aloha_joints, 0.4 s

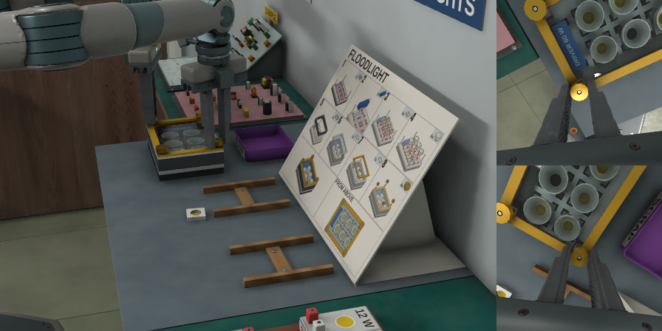R joints 97 -3 -99 64 -80 85 -76, 663 113 76, 0 0 -100, 60 80 0, 24. L joints 96 47 -93 128 -86 89 93, 477 204 77, 0 0 -100, 22 -98 0, 24. Torso joints 648. Base. Camera 1112 -1188 657, -26 87 -42, 96 27 -2
[1.676, 0.818, -1.624, 2.230, -1.505, 1.545, 1.627, 0.18, 1.696, -0.056, -1.722, 1.120, -1.394, 1.482, -1.335, 0.19, 0.648, 0.000, 0.000, 0.000]

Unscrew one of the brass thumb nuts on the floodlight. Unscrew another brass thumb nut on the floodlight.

[1.696, 0.817, -1.649, 2.230, -1.500, 1.528, 2.668, 0.00, 1.671, -0.055, -1.676, 1.119, -1.436, 1.514, -2.371, 0.00, 0.648, 0.000, 0.000, 0.000]
